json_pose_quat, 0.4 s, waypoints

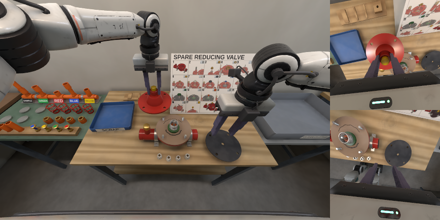R 367 -218 203, 0 0 -100, 0 -100 0, 56. L 571 53 229, -1 0 -100, 0 -100 0, 38. Base. Head 0 48. Camera 151 0 564, 67 0 -74, 0 -100 0
{"right": {"position": [0.367, -0.218, 0.203], "rotation": [0.002, 1.000, -0.001, -0.002], "gripper": 0.056}, "left": {"position": [0.571, 0.053, 0.229], "rotation": [0.001, 1.000, -0.001, -0.004], "gripper": 0.038}, "base": [0.000, 0.000, 0.000], "head": [0.001, 0.837]}

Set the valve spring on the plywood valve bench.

{"right": {"position": [0.423, -0.090, 0.207], "rotation": [0.000, 1.000, -0.001, -0.002]}, "left": {"position": [0.608, 0.082, 0.159], "rotation": [-0.001, 1.000, 0.001, 0.001], "gripper": 0.028}}
